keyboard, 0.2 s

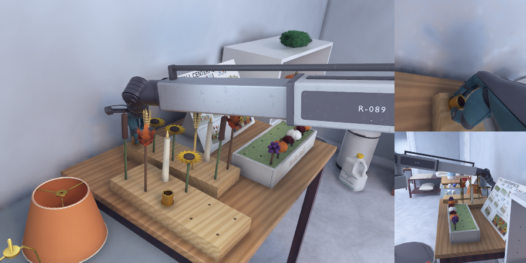R -165 509 1000, 11 99 3, -25 0 97, 23, tips 15 27 122, 24 65 123, 6 66 122, -8 30 72, -17 31 64. Base. Camera 579, 4 42 90, 100 -9 0

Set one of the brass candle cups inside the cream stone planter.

> x15 thumb 0 1 1 ring 0 0 -1
